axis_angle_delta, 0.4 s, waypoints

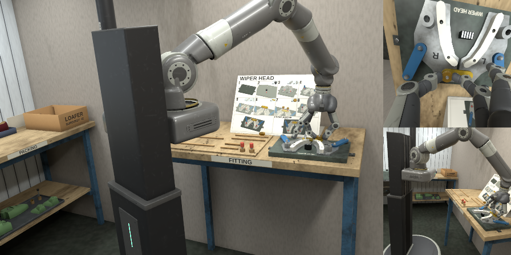R 686 -100 55, -3 5 -100, -46 88 5, 18, tips 0 -22 175, 30 97 175, 0 20 177, -30 97 175. Base. Camera -561 -864 523, 59 76 -27, 77 -63 -9

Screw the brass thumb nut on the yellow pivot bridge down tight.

position: 0.0 0.0 0.1; rotation: 0.00 0.00 -1.00 13.8; gripper: 0.3; thumb: 0.0 3.0 -1.5; index: 0.0 -0.3 0.1; middle: 0.0 -4.6 -2.7; ring: 0.0 -0.1 0.1
base: 0.0 0.0 0.0
